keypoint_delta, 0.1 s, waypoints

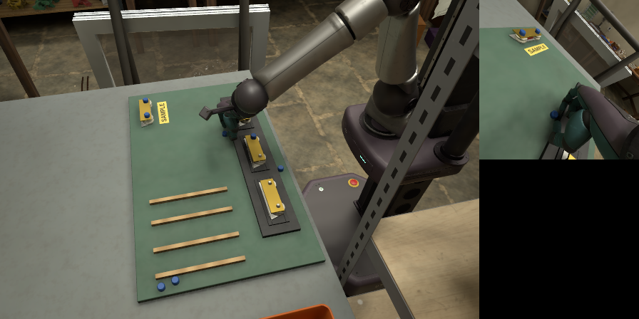R -28 711 734, 0 100 0, -40 0 92, 12, tips 18 28 106, 17 66 108, 6 44 74, -10 41 66, -21 39 59. Base. Camera 737, 1 75 66, 100 -1 0

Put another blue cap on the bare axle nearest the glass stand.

R495507502499499504502499496t500501500i500499500m500500501r499500500l500501500 B500499500
